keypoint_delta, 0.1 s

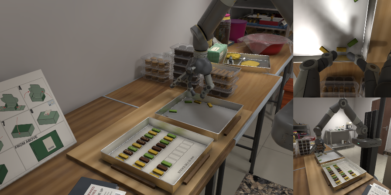R 234 540 1188, 1 100 -1, -77 1 64, 25, tips 0 -26 176, 30 125 157, 0 23 178, -30 124 157. Camera 608, 0 43 90, 100 1 0

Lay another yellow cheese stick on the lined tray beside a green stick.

R500504500497501503504501497t500502500i500500500m500498500r500499500
